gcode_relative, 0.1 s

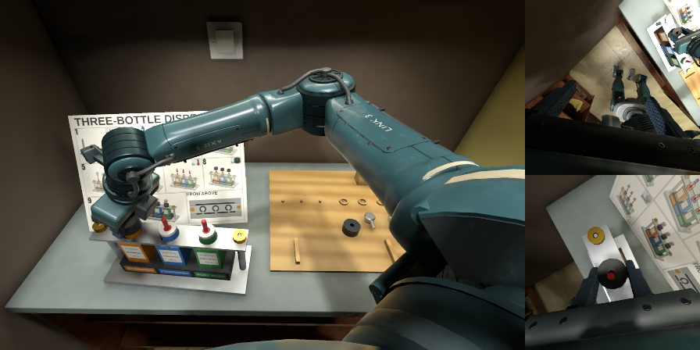R 504 -4 154, 34 24 -91, 60 -80 1, 42. L 331 253 542, 0 0 -100, 0 -100 0, 110. Base. Head -35 41. Camera 98 -48 549, 61 -43 -66, -58 -82 0

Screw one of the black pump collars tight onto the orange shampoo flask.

T1 G91 G1 X-0.1 Y0.0 Z-1.2 A0.0 B0.0 C0.0 S32.9
